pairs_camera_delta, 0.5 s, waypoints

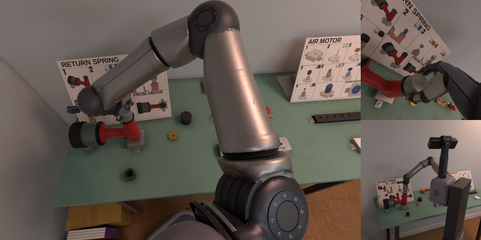R -193 -27 610, 1 56 83, 17 -82 55, 53, tips 13 6 105, 20 72 105, 5 72 106, -8 34 55. Base. Head -37 57. Camera 716, 0 -55 -84

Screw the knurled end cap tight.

position x=+1 y=+1 z=-1 rotation rx=-0.6 ry=-34.5 rz=-51.8 grip=-8 thumb thumb_x=+0 thumb_y=+4 thumb_z=+0 index index_x=+0 index_y=-4 index_z=+0 middle middle_x=+0 middle_y=-5 middle_z=+0 ring ring_x=+0 ring_y=+0 ring_z=+0 | base forward=+0 left=+0 turn_left=+0.0 | head pan=+0.1 tilt=-0.1
